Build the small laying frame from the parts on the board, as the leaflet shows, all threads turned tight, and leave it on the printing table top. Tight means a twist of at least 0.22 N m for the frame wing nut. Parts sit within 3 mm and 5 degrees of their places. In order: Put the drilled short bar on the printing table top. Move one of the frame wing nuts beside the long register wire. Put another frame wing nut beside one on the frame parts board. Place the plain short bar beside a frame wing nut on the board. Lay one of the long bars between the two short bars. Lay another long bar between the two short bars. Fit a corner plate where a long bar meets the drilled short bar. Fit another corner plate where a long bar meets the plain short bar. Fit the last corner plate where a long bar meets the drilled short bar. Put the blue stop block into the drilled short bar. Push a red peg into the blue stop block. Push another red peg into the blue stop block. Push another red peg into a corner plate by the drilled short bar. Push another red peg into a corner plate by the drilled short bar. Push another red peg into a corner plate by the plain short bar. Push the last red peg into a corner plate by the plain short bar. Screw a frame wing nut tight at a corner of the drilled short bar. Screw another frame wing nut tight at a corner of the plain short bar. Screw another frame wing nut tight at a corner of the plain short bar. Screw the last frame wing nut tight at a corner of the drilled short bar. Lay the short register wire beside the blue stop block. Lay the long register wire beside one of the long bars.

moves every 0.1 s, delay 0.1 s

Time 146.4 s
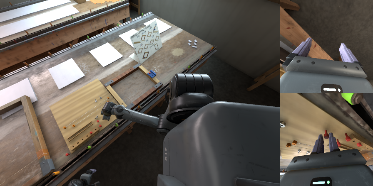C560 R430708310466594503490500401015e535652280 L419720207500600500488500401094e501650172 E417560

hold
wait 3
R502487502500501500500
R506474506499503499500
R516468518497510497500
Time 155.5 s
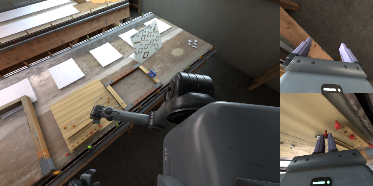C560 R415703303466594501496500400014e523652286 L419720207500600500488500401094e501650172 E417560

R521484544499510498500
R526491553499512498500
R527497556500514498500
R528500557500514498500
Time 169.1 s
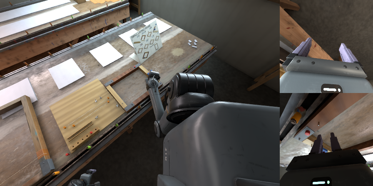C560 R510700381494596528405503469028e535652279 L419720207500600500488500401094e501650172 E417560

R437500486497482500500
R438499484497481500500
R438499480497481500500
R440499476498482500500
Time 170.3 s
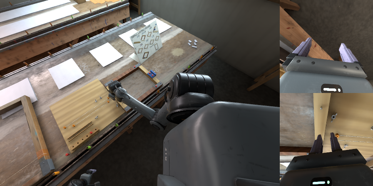C560 R437699341478597509457499410028e525652287 L419719207500600500488500401094e501650172 E417560

R462499449500484502500
R465499448500484503500
R467498446500484503500
R470499444500484503500
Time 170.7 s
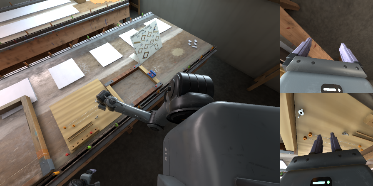C560 R421699318473596504480498402028e521651285 L419720207500600500488500401094e501650172 E417560

R473499443500485503500
R475499442500485503500
R477499444501486503500
R480499448501487503500
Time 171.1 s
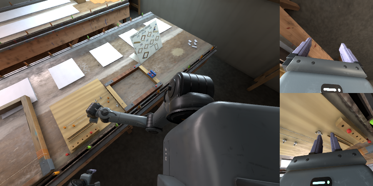C560 R411699295469595498500499400028e517650281 L419719207500600500488500401094e501650172 E417560

R485499460500490503500
R490499473500493502500
R495500487
hold
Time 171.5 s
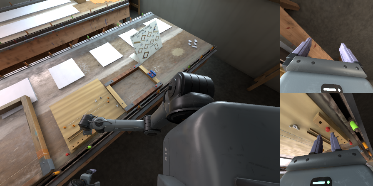C561 R407700282466594495514500401028e516652282 L421722209500600500488500401094e503652174 E417560

hold
hold
R501510500
R501519500e501499493
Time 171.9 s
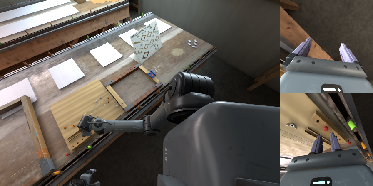C560 R405699279466594495514500401028e514650279 L419719207500600500488500401094e501650172 E417560

R501521500
R500517499500500500479
R500509501
R500502501
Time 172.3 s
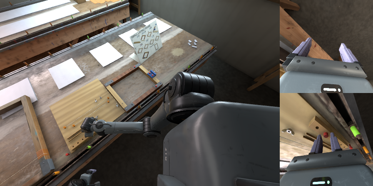C560 R405707279466594495514500401028e514649277 L419720207500600500488500401094e501650172 E417560

hold
hold
hold
hold
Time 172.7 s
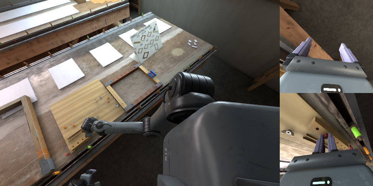C560 R405707279466594495514500401014e514649277 L419720207500600500488500401094e501650172 E417560

hold
R500488500
R500477502
R501479511500502500500
R504486522500504500500
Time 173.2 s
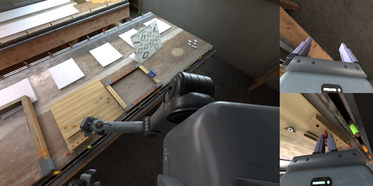C560 R405701280466594495513500401014e514650278 L419720207500600500488500401094e501650172 E417560

R507493538500508499500
R510498552500511498500
R511499560500512499500
R512500561500513499500
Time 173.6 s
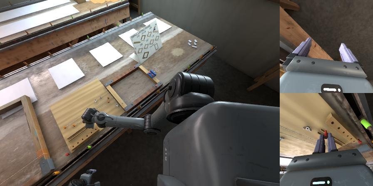C560 R409698299467594499500499400014e516650282 L419720207500600500488500401094e501650172 E417560

R512500561500513499500
R512499562500513499500
R512499563501513499500
R511499563501513499500
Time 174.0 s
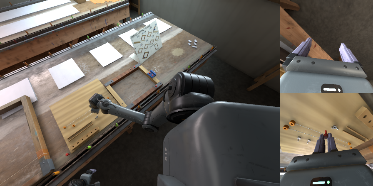C560 R415698330469595506478499402014e513650287 L419720207500600500488500401094e501650172 E417560

R512500562501513500500
R512499562501513500500
R512499562500514500500
R512499562500513501500
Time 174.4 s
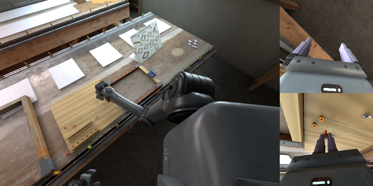C560 R420698354471595512461500408014e508648296 L419720207500600500488500401094e501650172 E417560

R512499562501513501500
R512499561502513501500
R511499559501512501500
R510499555501512501500
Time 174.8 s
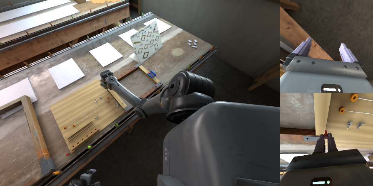C560 R425698381473594518444500417014e502643308 L419720207500600500488500401094e501650172 E417560

R508499543501509501500
R506499528501506500500
R503500513
hold
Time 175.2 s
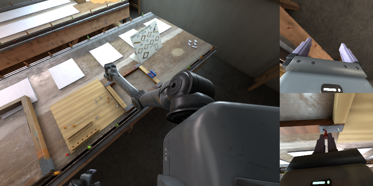C560 R428697398474594522434500425014e499639316 L419720207500600500488500401094e501650172 E417560

hold
hold
R501502499
R501505499
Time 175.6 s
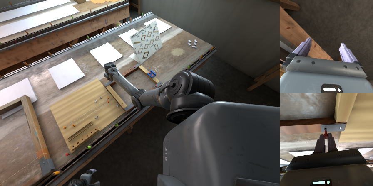C560 R428698398475594523434500425014e500639316 L419720207500600500488500401094e501650172 E417560

R500511499
R500516499
R500515499
R500511500500500500510
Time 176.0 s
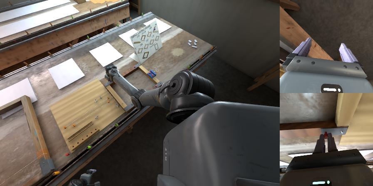C560 R428704398475594522434500425014e499639316 L419720207500600500488500401094e501650172 E417560

R500506500
hold
hold
hold
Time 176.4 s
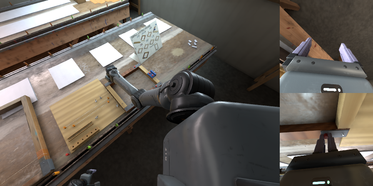C560 R428705398475594523434500425021e499639316 L419720207500600500488500401094e501650172 E417560

R500500500
hold
hold
R500491499
R502483496500498499500
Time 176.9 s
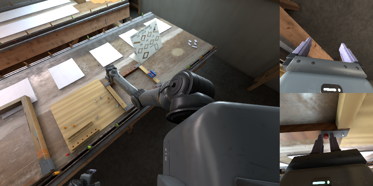C560 R428704398475594522434500425024e499639316 L419720207500600500488500401094e501650172 E417560

R505486485500494497500
R509495471499489494500
R515499454498483491500
R519499444498479489500
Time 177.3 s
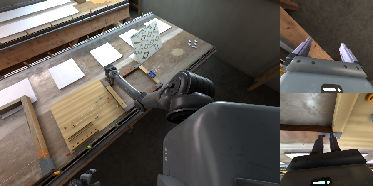C560 R432699385479596518447504415024e506644310 L419720207500600500488500401094e501650172 E417560

R520499439497476489500
R520499438496475489500
R520498441496476490500
R518498446496479492500
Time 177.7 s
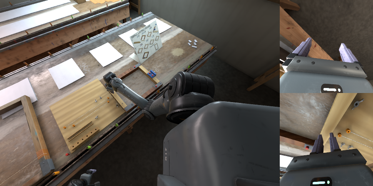C560 R442698356492599507486506401024e519650300 L419720207500600500488500401094e501650172 E417560

R514499458496484494500
R508500473497489496500
R503499488498494498500
R501500497499498499500
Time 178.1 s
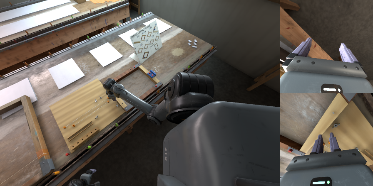C560 R446698346496600503500503400024e523651295 L419720207500600500488500401094e501650172 E417560

R500500500
hold
B500501501
B501502507
B505505519
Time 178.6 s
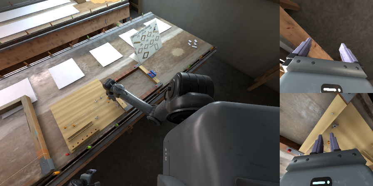C560 R445698345496600503501503400024e522651294 L419720206500600500489500401094e501650171 E417560

B509509532
B512513544
B515516555
B519517563
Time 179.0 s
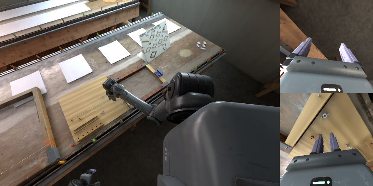C560 R440700345496600502504502400024e517653296 L420721205500600500492500400094e504652171 E417560

B522517569
B523517573
B524517574
B525516571
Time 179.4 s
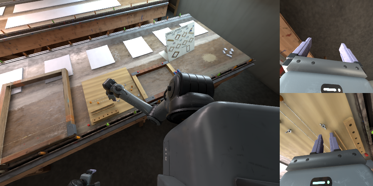C560 R433700339496600502509503400024e515653296 L419721198500600500497500400094e504652171 E417560

B524514567
B521513561
B517511552
B514509541
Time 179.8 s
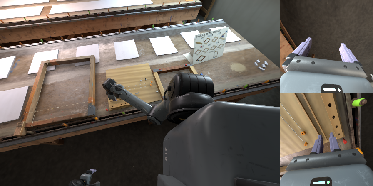C560 R439698345496600502503503400024e516652296 L416720206500600500491500400094e500650172 E417560

B510506529
B506503516
hold
hold
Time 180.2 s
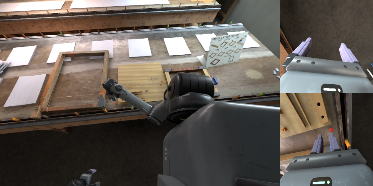C560 R446698349496600503500503400024e524651299 L420719210500600500488500401094e502650175 E417560

hold
hold
hold
R503502493499496498500
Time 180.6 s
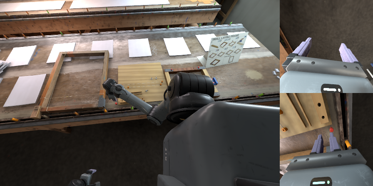C560 R447698350496600503500502400024e525651298 L420719211500600500488500401094e502650175 E417560

R505505487498492497500
R505510488498493498500
R503513492499495499500
R501509497
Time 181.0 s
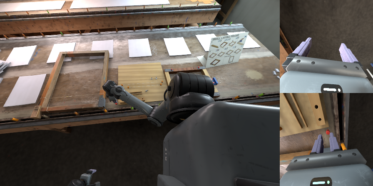C560 R449702345499600500510500400024e526651297 L420719211500600500488500401094e502650175 E417560

hold
R500500500
R500500500
R500502500
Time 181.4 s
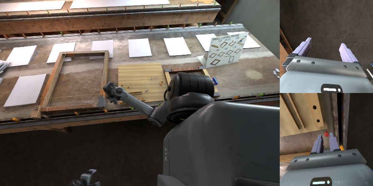C560 R449702345499600500510500401024e526651296 L420719211500600500488500401094e502650175 E417560

R500510500500500499500
R501518501
R501519501
R500517500500500500483
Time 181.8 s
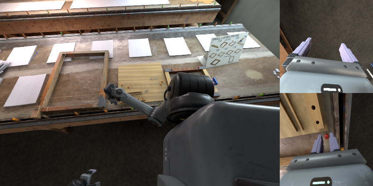C560 R450709345500600500510500401024e526651297 L420719211500600500488500401094e502650175 E417560

R500510499
hold
hold
hold
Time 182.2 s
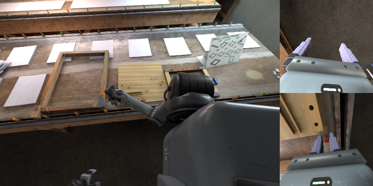C560 R450711345500600500510500401015e526651297 L420719211500600500488500401094e502650175 E417560

hold
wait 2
R500490500
R500478500
R500467501
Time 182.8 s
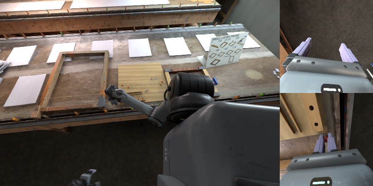C560 R450708345500600500510500401014e527651297 L420719211500600500488500401094e502650175 E417560

R502461500
R510465497
R518477494
R520493493
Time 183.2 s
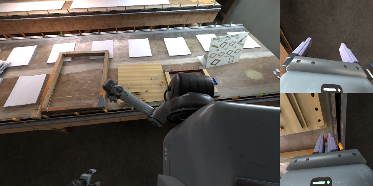C560 R452693344500600500510500401014e529652295 L420719211500600500488500401094e502650175 E417560

R516506494
R508514498
R502517500
R500511500
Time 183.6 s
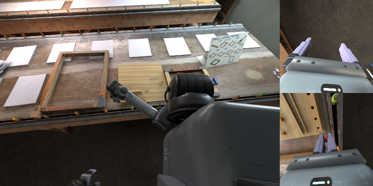C560 R458696342500600500510500401014e533652292 L420719211500600500488500401094e502650176 E417560

hold
R500501500
hold
R500500500 B499500499
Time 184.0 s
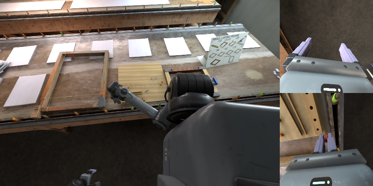C560 R458698342500600500510500401014e533652292 L420719211500600500488500401094e502650175 E417560

B495497492
B486492479
B475487464
B465486450
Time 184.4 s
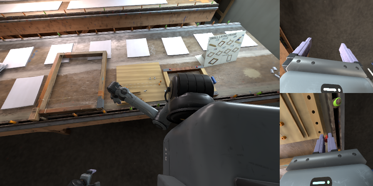C561 R466701342500600500508500400014e541655291 L425722212500600500485500401094e508653175 E417560

B458486440
B452484434
B450481431
B451478430
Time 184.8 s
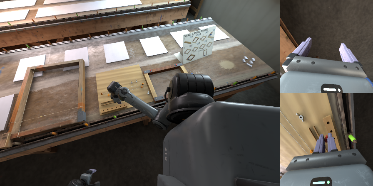C560 R478699352500600500503500400014e549653297 L430720224500600500480500402094e509651183 E417560

B455477433
B460478440
B467482449
B475487461
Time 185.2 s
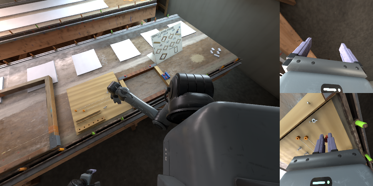C561 R466700345500600500506500400014e541655292 L423722216500600500483500401094e504652178 E417560

B486493476
B496499491
hold
hold
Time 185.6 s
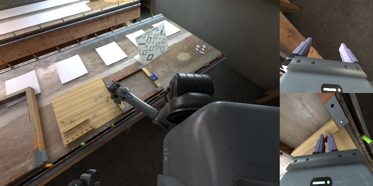C560 R459699341500600500510500401014e534653292 L421720210500600500488500401094e504651175 E417560

hold
hold
hold
hold
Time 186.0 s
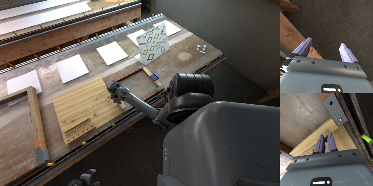C560 R460699342500600500510500401014e535653293 L422720211500600500487500401094e504651176 E417560

L500500500
hold
hold
R504491499500501500500
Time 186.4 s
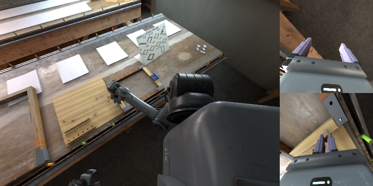C560 R460699342500600500510500401014e535653293 L422720211500600500488500401094e504651176 E417560

R510484497500503500500
R526488494500509500500
R541495491500514500500
R548500489500515500500
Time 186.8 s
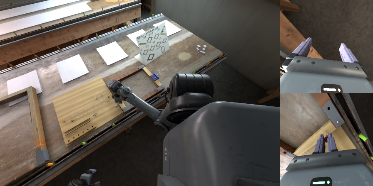C560 R468694341500600500500500400014e543653287 L422720211500600500488500401094e504651176 E417560

R544504490499514500500
R529510494500509500500
R513515497500504499500
R504511499500502499500
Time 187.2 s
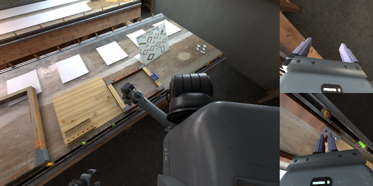C560 R484697337500600500484500401014e553651279 L422720211500600500488500401094e504651176 E417560

hold
hold
hold
R499503500
R499507501
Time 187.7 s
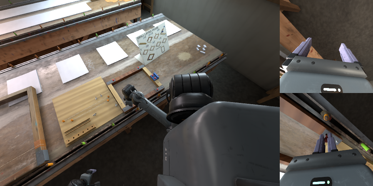C560 R484699337500600500482500402014e554651279 L422720211500600500488500401094e504651176 E417560

R500512501
R500516500
R500515499
R500511500500500500510
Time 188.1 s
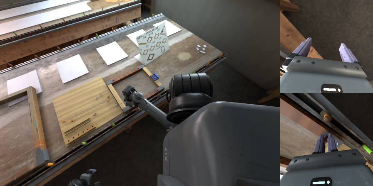C560 R484706337500600500482500402014e554651279 L422720211500600500488500401094e504651176 E417560

R500506500
hold
hold
hold
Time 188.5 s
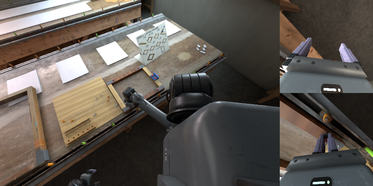C560 R484707337500600500482500402018e554651279 L422720211500600500488500401094e504651176 E417560

hold
hold
hold
R498491501500497500489
R495483501500492500500
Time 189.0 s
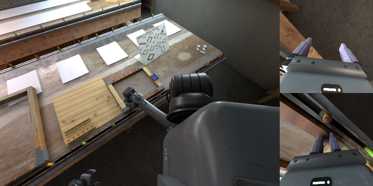C560 R484706337500600500484500401024e554651279 L422720211500600500488500401094e504651176 E417560

R488487502500481500500
R481495503500469500500
R476499504500461500500
R474499504500458501500
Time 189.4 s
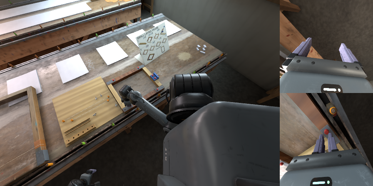C560 R475702338500600500535500406013e547653282 L422720211500600500488500401094e504651176 E417560

R474499504500458501500
R475500504500458500500
R474500504500457500500
R474500504500457500500
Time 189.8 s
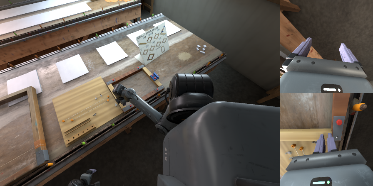C560 R463702340500600500585500447013e536653286 L422720211500600500488500401094e504651176 E417560

R474500503500457500500
R475500503500458500500
R476500504500460501500
R479501504500465501500
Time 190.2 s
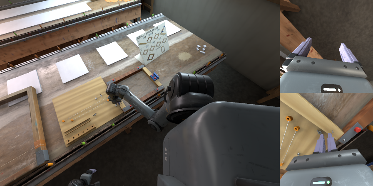C560 R454702341500600500600500500013e526652292 L422720211500600500488500401094e504651176 E417560

R486506502500476500500
R493511501500488500500
R498508500500496500500
hold
